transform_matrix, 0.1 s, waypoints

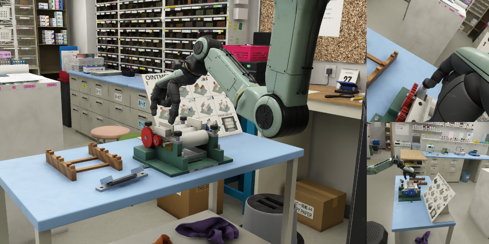R 515 -231 165, 17 9 -98, 88 -46 10, 49, tips 19 10 148, 20 102 150, 8 53 89, -13 48 79. Base. Camera -34 867 420, 39 -89 -22, -92 -40 2
matrix: 0.444 0.881 0.166 0.515 0.882 -0.462 0.094 -0.231 0.159 0.104 -0.982 0.165; gripper: 0.049; thumb: 0.019 0.010 0.148; index: 0.020 0.102 0.150; middle: 0.008 0.053 0.089; ring: -0.013 0.048 0.079
base: 0.000 0.000 0.000

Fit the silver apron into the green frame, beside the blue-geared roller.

matrix: 0.443 0.881 0.165 0.514 0.881 -0.462 0.102 -0.231 0.166 0.100 -0.981 0.168; gripper: 0.050; thumb: 0.020 0.009 0.149; index: 0.020 0.103 0.150; middle: 0.008 0.052 0.089; ring: -0.013 0.048 0.080
base: 0.000 0.000 -0.001
